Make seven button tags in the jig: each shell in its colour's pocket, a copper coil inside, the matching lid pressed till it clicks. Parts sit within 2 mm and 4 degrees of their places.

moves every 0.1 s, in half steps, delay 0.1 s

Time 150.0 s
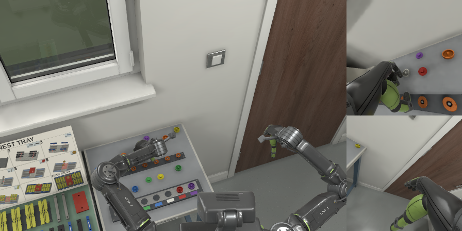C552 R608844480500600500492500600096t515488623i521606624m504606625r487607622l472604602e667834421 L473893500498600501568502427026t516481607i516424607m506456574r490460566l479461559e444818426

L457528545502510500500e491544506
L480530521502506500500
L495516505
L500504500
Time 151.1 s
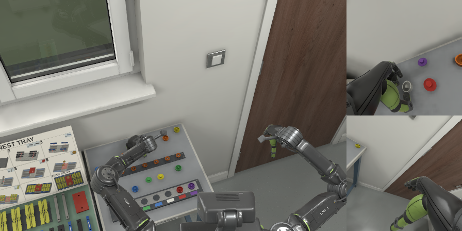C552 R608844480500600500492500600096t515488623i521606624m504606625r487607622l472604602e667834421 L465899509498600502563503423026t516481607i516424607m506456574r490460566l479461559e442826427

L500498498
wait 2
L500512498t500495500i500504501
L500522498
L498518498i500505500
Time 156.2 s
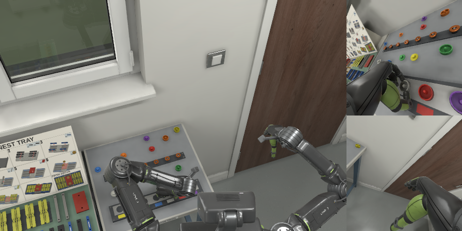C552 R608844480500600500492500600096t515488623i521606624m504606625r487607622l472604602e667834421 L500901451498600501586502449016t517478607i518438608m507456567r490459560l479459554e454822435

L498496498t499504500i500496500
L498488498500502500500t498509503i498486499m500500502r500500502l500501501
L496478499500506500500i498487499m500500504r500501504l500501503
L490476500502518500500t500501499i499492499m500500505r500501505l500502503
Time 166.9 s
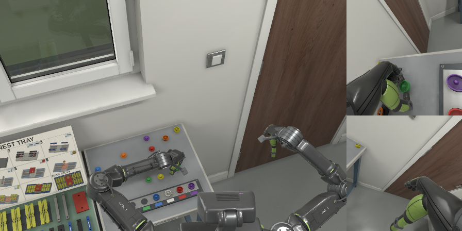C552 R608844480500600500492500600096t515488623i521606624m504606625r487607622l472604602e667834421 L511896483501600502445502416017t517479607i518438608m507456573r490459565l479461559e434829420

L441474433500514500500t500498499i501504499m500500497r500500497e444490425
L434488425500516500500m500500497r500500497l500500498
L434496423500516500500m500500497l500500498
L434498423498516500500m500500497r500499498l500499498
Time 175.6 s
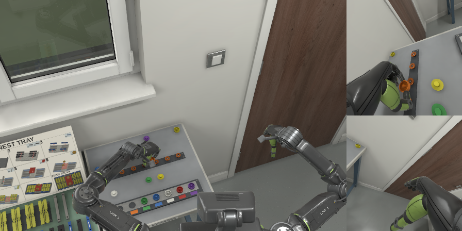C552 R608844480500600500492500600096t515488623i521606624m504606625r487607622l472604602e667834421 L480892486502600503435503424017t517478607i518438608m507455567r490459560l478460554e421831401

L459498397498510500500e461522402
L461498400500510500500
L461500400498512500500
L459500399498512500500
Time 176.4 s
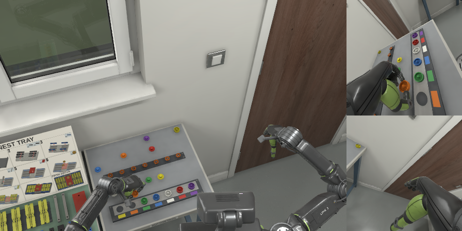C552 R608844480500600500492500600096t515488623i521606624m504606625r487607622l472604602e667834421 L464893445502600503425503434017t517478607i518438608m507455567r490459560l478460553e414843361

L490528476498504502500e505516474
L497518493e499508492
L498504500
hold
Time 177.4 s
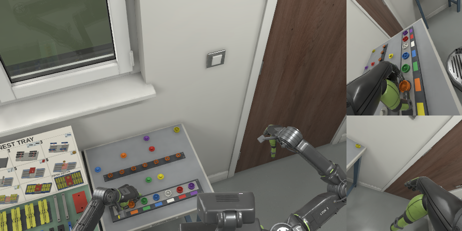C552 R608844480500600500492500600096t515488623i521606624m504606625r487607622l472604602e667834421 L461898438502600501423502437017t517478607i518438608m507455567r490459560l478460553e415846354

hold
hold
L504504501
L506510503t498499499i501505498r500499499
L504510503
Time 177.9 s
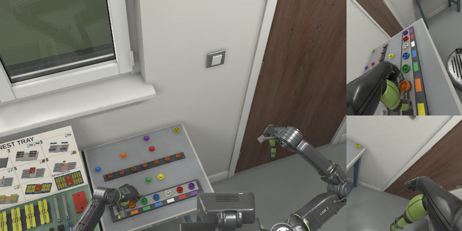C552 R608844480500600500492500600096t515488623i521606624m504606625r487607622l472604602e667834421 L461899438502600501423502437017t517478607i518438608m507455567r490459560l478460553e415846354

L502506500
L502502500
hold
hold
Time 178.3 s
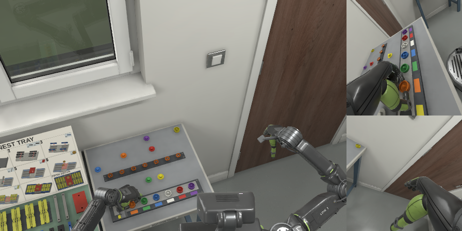C552 R608844480500600500492500600096t515488623i521606624m504606625r487607622l472604602e667834421 L462901439502600501423502437017t515479607i518438608m507455567r490458559l478460553e414846355

Lt500499499i501504498
L500498500502502500500t500499500i500501500
Lt500501500i500499500
L500496500t499503500i499497500
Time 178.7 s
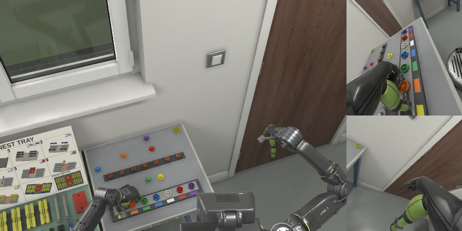C552 R608844480500600500492500600096t515488623i521606624m504606625r487607622l472604602e667834421 L462901439502600502422503437017t515479607i518437608m507455567r490458559l478460553e415846355

L502484500t498505500i500495499
L505470507498498500500t498509504i498485499m500501503r500501503l500501502
L515462529498492500500t501504501i499489500m500501505r500502503l501502503
L527462556500488500500t502498499i499493500m500500505r500502504l501502503
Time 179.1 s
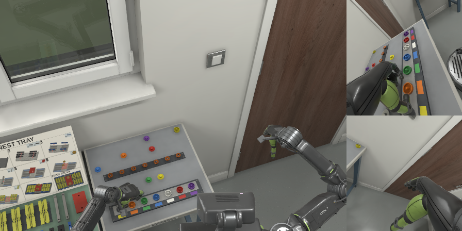C552 R608844480500600500492500600096t515488623i521606624m504606625r487607622l472604602e667834421 L463895441502600501424502435031t514487609i516425608m507456569r490459561l479461555e414845358

L539472580500486500500m500500504r500501503l501501503
L546486594500484500500
L548494598500484500500m499500502r500500502
L548498598502484500500r500500502l500500501e520458607
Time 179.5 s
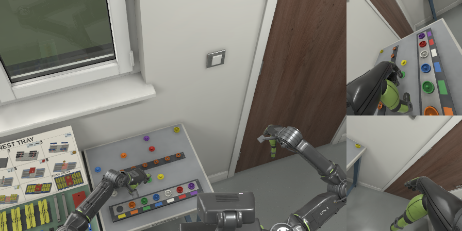C552 R608844480500600500492500600096t515488623i521606624m504606625r487607622l472604602e667834421 L473891461502600501431502427027t516482607i516424608m506456573r490460564l479462558e414837380

L548498598502484500500
L548496598502484500500l500499501
L548498596502484500500
L548500598502482500500l500499501
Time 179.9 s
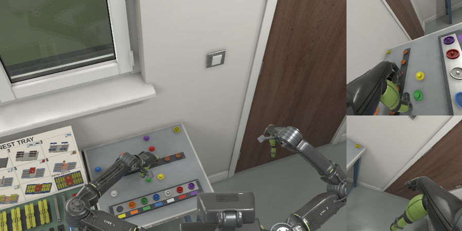C552 R608844480500600500492500600096t515488623i521606624m504606625r487607622l472604602e667834421 L483891482502600501440502420027t516482607i516424608m506456574r490460566l479461559e422830403

L548498598502482500500
L546498597502484500500e566484587
L546498597502484500500
L546498597504484501500
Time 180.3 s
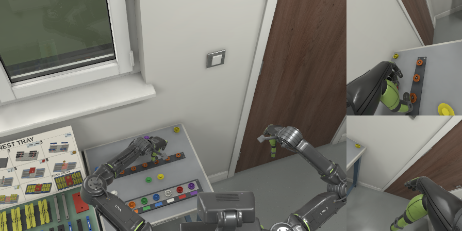C552 R608844480500600500492500600096t515488623i521606624m504606625r487607622l472604602e667834421 L494891504502600501451502413027t516482607i516424608m506456574r490460566l479461560e436827422

L546498597502484500500
L546498597502482500500
L546500597502482502500e600518565
L542504595502484502500e611522560
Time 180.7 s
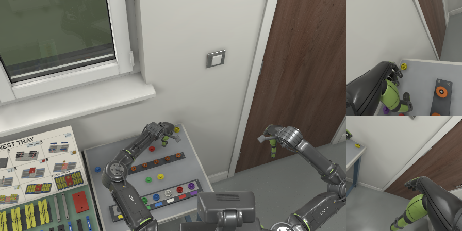C552 R608844480500600500492500600096t515488623i521606624m504606625r487607622l472604602e667834421 L503891523502600502461502408027t516482607i516424608m506456574r490460566l479461560e450829434

L538512584504486501500
L532522573504488501500
L521530551502490500500
L510532524502492500500
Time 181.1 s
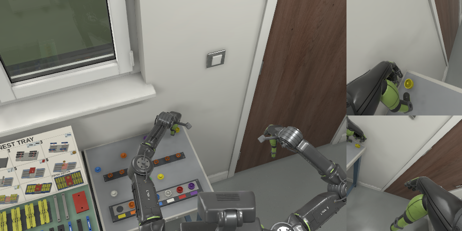C552 R608844480500600500492500600096t515488623i521606624m504606625r487607622l472604602e667834421 L513896541501600502470502404027t516482607i516424608m506456574r490460566l479461560e478839446

L499522508
L494508501
hold
L498500498500498500500
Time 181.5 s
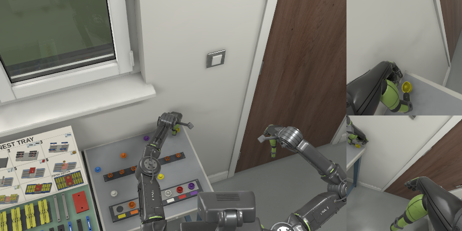C552 R608844480500600500492500600096t515488623i521606624m504606625r487607622l472604602e667834421 L512899543501600503472503404027t516482607i516424608m506456574r490460566l479461560e481841447

hold
Lt501499500i500501500
L497504495t501495500i500505500
L497518495
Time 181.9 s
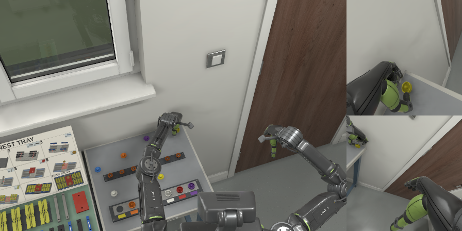C552 R608844480500600500492500600096t515488623i521606624m504606625r487607622l472604602e667834421 L512900543501600502473503404025t516481607i516426608m506456574r490460566l479461560e481842447

L497520495i501505500
L498512498i501505500
L498502498i500505500
Lt499504500i500505500
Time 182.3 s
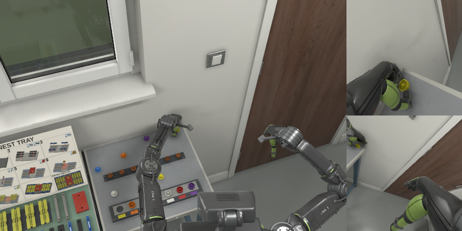C552 R608844480500600500492500600096t515488623i521606624m504606625r487607622l472604602e667834421 L512903542501600502473503404018t517477607i517432608m506456574r490460566l479461560e481844447

Lt500504500i501505500
Li501505500
Li501505500
Li500505500
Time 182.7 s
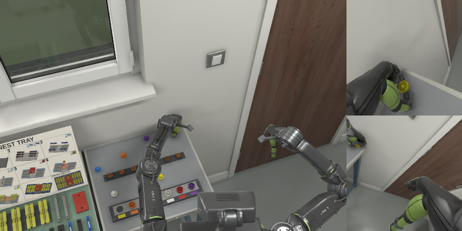C552 R608844480500600500492500600096t515488623i521606624m504606625r487607622l472604602e667834421 L512903542501600502473503404019t517481607i518438608m506456574r490460566l479461560e481844447

L498488498i500505500
L498474498500502500500t500497499i500501499
L491456484500506500500t500496499i500501498m500500497r500499498l500500498
L480442464500508500500t500495499i500503498r500500497
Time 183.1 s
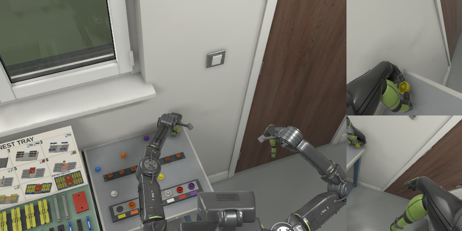C552 R608844480500600500492500600096t515488623i521606624m504606625r487607622l472604602e667834421 L512900542501600502472502404017t517480607i518439609m506456574r490460566l479461560e481843447

L462448440500510500500i501505498m501500497l501500497e402444470
L451468420500514500500m501500497r500500497e392450458
L445484407500514500500m500500497r500500497l500500498e390460446
L444494401498514498500m500500497l500500498e395476439
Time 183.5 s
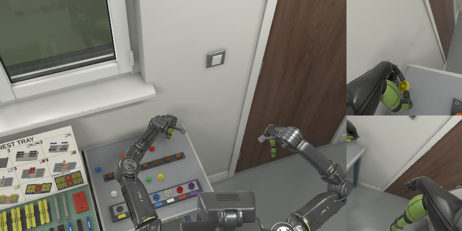C552 R608844480500600500492500600096t515488623i521606624m504606625r487607622l472604602e667834421 L504891529500600503464503407016t517478607i518438609m507456570r490460562l479461557e461832440

L443498400498516498500m500500497r500499498e404486434
L442500402498516500500l500499498
L443500400498514500500
L444500401498514500500
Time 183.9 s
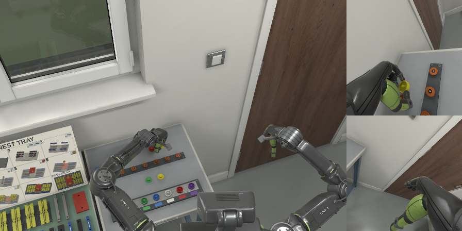C552 R608844480500600500492500600096t515488623i521606624m504606625r487607622l472604602e667834421 L492891508501600503454503411016t517478607i518438609m507456566r490459560l479460554e440827425

L443500400498516500500
L442498402498516500500e438514412
L444498403498516500500e445516407
L444500401498516500500e452522402
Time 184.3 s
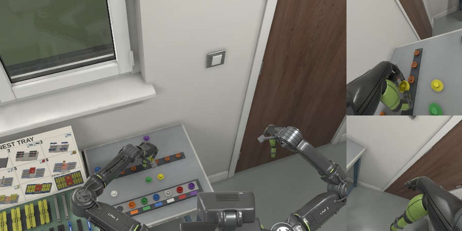C552 R608844480500600500492500600096t515488623i521606624m504606625r487607622l472604602e667834421 L480891487501600503444503417016t517478607i518438609m507456566r490459560l479460554e424830407

L444500403498514500500e459526397
L442498402498514500500e468530395
L442498402498516500500
L444498403498516500500
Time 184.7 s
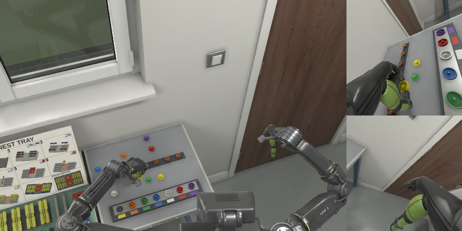C552 R608844480500600500492500600096t515488623i521606624m504606625r487607622l472604602e667834421 L467891466502600503436503423016t517478607i518438609m507456566r490459560l479460554e415835384

L444500403498516500500
L444502403500516500500
L445510407498514500500e512544399
L448520414498514500500
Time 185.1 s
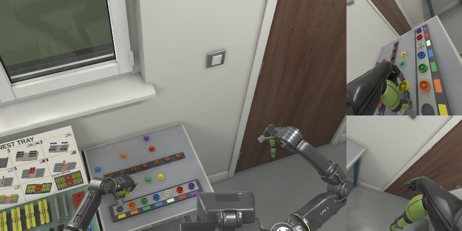C552 R608844480500600500492500600096t515488623i521606624m504606625r487607622l472604602e667834421 L454892443502600503427503432016t517478607i518438609m507456566r490459560l479460554e415846354

L461528434498512500500
L478534464498508502500
L492526486498504502500t499499499r499499499
L498512498i501505498m500500501r499499500
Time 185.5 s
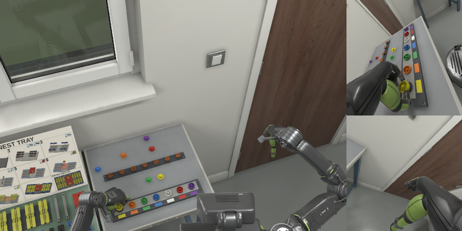C552 R608843480500600500492500600096t515488623i521606624m504606625r487607622l472604602e667834421 L448898433502600502423503436016t517478607i518438609m507456566r490459559l479460554e417850345

Ll500500501
Lr500500501
Lm500500501
L502500500
L506506501
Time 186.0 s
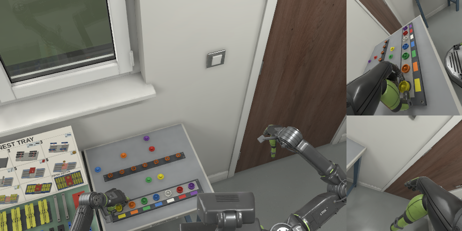C552 R608844480500600500492500600096t515488623i521606624m504606625r487607622l472604602e667834421 L448898433502600502423503436016t516478607i518438609m507456567r490458560l478460555e417849345

L506510501
L504508501
hold
hold
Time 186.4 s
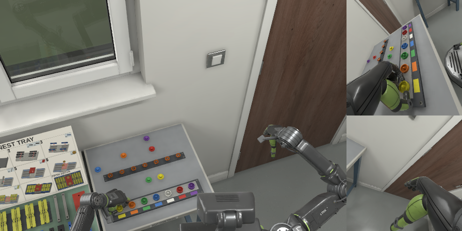C552 R608844480500600500492500600096t515488623i521606624m504606625r487607622l472604602e667834421 L449900433502600502423502436016t516478607i518438609m507456568r490458560l478460555e417849346

hold
L500500500500502500500t500499500i500502499
Lt500499500i500501500
L500498500t500502500i500498500
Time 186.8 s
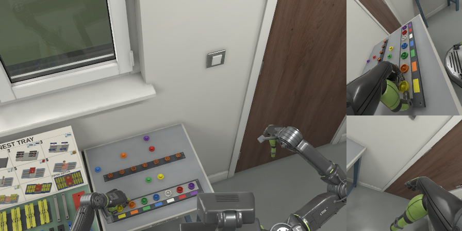C552 R608844480500600500492500600096t515488623i521606624m504606625r487607622l472604602e667834421 L449900433502600502422503437016t516478607i518438609m507456568r490458560l478460555e417849346

L502496500t499505500i500496500
L502482500t498507500i499489499m500500502r500501501l500500501
L507468505500498500500t499504500m500500504r500500502l500500502
L524462527500494500500t501498499i499494499m500500505r500500503
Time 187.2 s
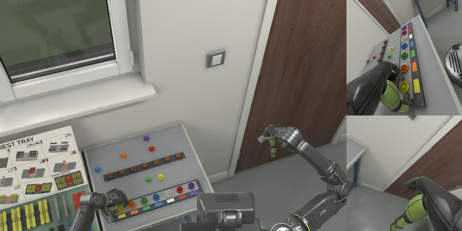C552 R608844480500600500492500600096t515488623i521606624m504606625r487607622l472604602e667834421 L449899434502600502422503437023t516483607i518433609m507456568r490459560l478460555e417849346

L544462548500492500500t501494499i499499499r500500503l500500502
L563472566500490500500t501495499m500500502
L573486578500490502500m500500501r500500502l500500502
L577496581500490502500m500500501r500500502l501500501
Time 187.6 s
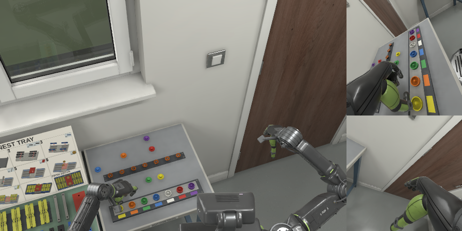C552 R608844480500600500492500600096t515488623i521606624m504606625r487607622l472604602e667834421 L460892445502600502427502432023t516479606i517427607m507456573r490459564l478460557e413843363

L577498581500488500500
L577498581500488500500r500501501l501501501e514456614
L577498583500488500500
L575498582502488500500
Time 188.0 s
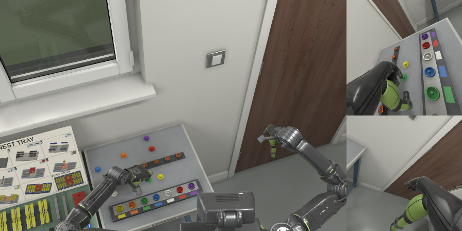C552 R608844480500600500492500600096t515488623i521606624m504606625r487607622l472604602e667834421 L477891463501600500432501426022t516479606i517427607m507456574r490459566l479460559e416834388

L575500580502488500500
L575498580502488500500
L575498580500488500500e561474600
L575498582500486502500
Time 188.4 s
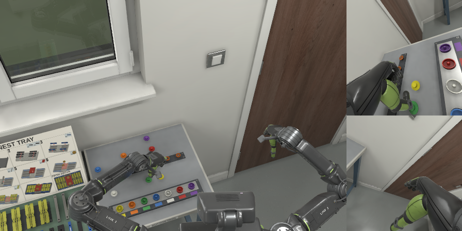C552 R608844480500600500492500600096t515488623i521606624m504606625r487607622l472604602e667834421 L491891479501600500438501422022t516479606i517427607m507456574r490460566l479461559e424830406

L575500580502486502500
L572510576502488500500
L561522568502490500500
L539528545502492500500
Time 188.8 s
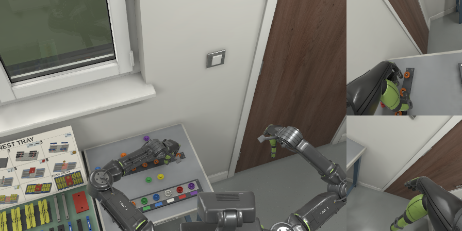C552 R608844480500600500492500600096t515488623i521606624m504606625r487607622l472604602e667834421 L508893496500600499445499416022t516479606i517427607m507456574r490460566l479461559e439827425

L517526521502494500500e528508523
L501516506
hold
hold
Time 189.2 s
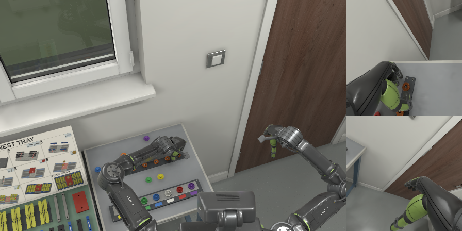C552 R608844480500600500492500600096t515488623i521606624m504606625r487607622l472604602e667834421 L514898503500600500449500414022t516479606i517427607m507456574r490460566l479461559e447829432

hold
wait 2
L496498497
L497498495
hold
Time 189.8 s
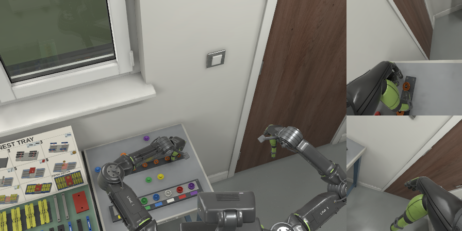C552 R608844480500600500492500600096t515488623i521606624m504606625r487607622l472604602e667834421 L513898503500600500449500414022t516479606i517427607m507456574r490460566l479461559e447829432

hold
hold
L496504497t500499500i500501500
L496510497t500497499i500503499m500500498r500500498l500500498
L496510497t500499500i500501500m499500500r501500500l500500501
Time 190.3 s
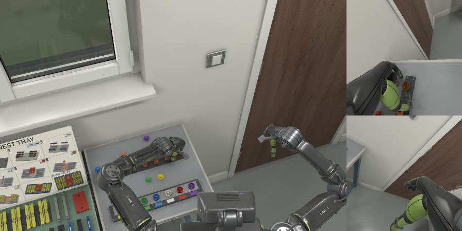C552 R608844480500600500492500600096t515488623i521606624m504606625r487607622l472604602e667834421 L513898502500600500449500414022t516479606i517427607m507456574r490460566l479461559e446829431

L498504498t500497500i500503500m500500498r500500498l500500499
L498502498t500500501i500501500m500500501r500500501l500500501
Lt500498500i500503500m500500499r499500499l500500499
Lt501500500i500501500m500500501r500500501l500500501
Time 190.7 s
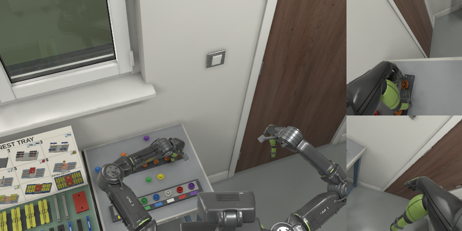C552 R608844480500600500492500600096t515488623i521606624m504606625r487607622l472604602e667834421 L513900502500600500449500414018t516476606i517430607m506456573r490460565l478461559e446830431

Lt500498499i500503499m500500499r500500499l501500499
Lt501496500i501504500m500500502r500500501l501500501
hold
Li500504501l500500501
Lt500498501i500504501
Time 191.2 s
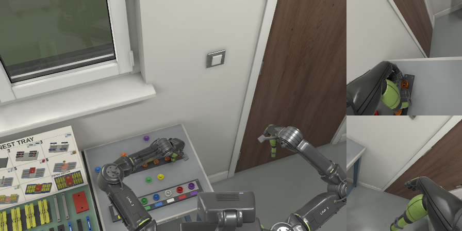C552 R608844480500600500492500600096t515488623i521606624m504606625r487607622l472604602e667834421 L513900502500600500449500414012t517472606i518435607m506456574r490460566l479461559e446830431

Lt500498500i500504500
Lt500497500i500500499
Lt500500499i500502499
Lt500498498i501504498m500500497r500500498l500500498
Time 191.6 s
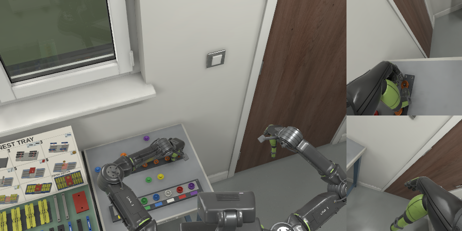C552 R608844480500600500492500600096t515488623i521606624m504606625r487607622l472604602e667834421 L513900502500600500449500414009t517471607i518437608m506456574r490460566l479461560e446830431

L498496498t500499499r500500497
L498484498m500500497l501500497
L501470492500502500500t500498499m500500497r500500497
L509464471500504500500i500504499m500500497r500500497l501499498
